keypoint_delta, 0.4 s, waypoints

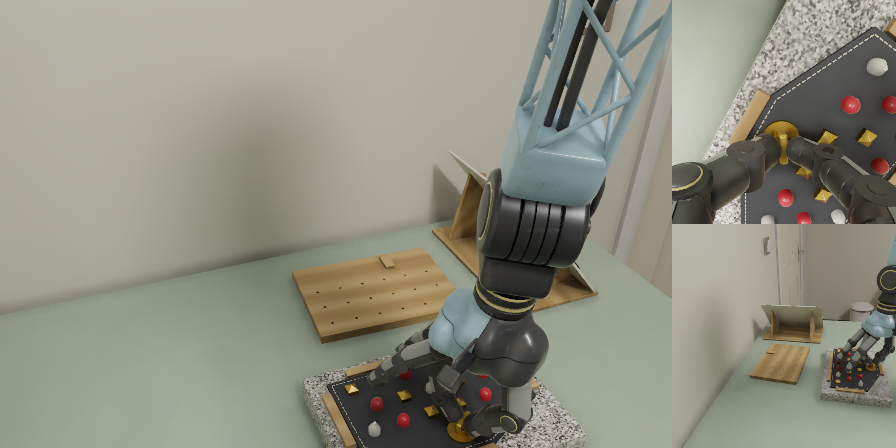R 147 568 522, -10 99 9, -75 -13 65, 2, tips 0 -14 175, 30 105 171, 0 11 178, -30 107 170. Camera 640, 0 52 86, 100 0 0

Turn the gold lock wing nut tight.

R491500495504499506533500512t500513495i500492504m500478489r500500499
